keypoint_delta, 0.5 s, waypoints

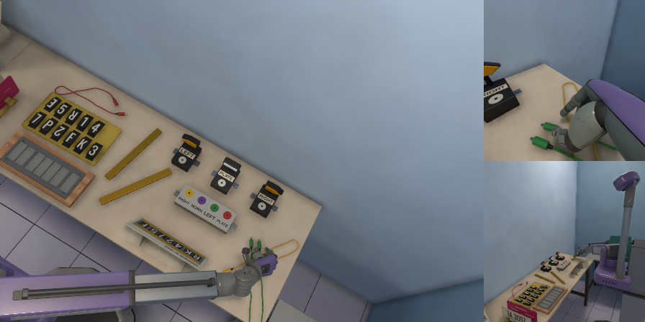R 299 1462 332, -6 77 63, 100 4 4, 6, tips 15 29 122, 16 65 123, 6 36 87, -9 31 78, -18 32 71. Camera 1504, 14 90 42, 99 -15 0

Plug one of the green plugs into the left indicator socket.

R500530515504501499495501499t500500500i499500500m499500499r500500499l501500500
